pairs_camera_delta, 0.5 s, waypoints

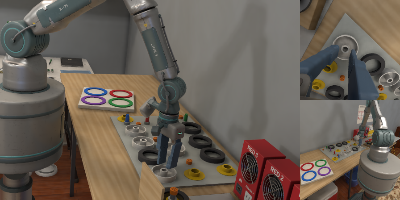R 42 201 1298, -11 94 33, -63 -32 70, 31. Base. Camera 676, 11 -94 -33

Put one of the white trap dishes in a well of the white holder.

position x=-6 y=+33 z=+8
